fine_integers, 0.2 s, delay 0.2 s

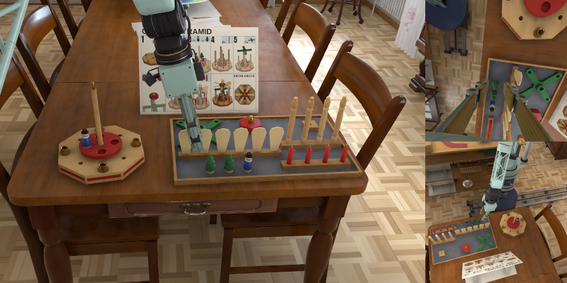R 601 -430 893, 0 -23 -97, 100 1 0, 47. Base. Camera -358 -345 1544, 82 -11 -57, -11 -99 4
60101,-42995,89328,20839,21098,-2471,4703,0,0,0

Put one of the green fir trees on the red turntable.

60180,-46394,86585,20674,20931,-2668,4703,0,1,1
